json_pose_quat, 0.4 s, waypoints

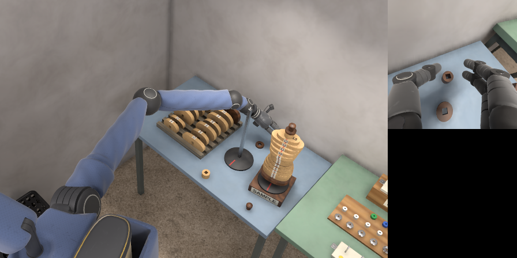R -544 -1160 94, -73 -23 -64, -46 86 21, 49, tips 0 -37 176, 15 35 178, -15 35 178. Base. Camera -445 397 1645, 15 -67 -73, -96 -29 7
{"arm": {"position": [-0.544, -1.160, 0.094], "rotation": [0.422, 0.264, -0.867, 0.006], "gripper": 0.049, "thumb": [0.000, -0.037, 0.176], "index": [0.015, 0.035, 0.178], "middle": [-0.015, 0.035, 0.178]}, "base": [0.000, 0.000, 0.000]}

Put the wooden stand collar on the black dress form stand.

{"arm": {"position": [-0.544, -1.159, 0.033], "rotation": [0.425, 0.264, -0.866, 0.007], "thumb": [0.000, -0.036, 0.176]}, "base": [0.000, 0.000, 0.001]}
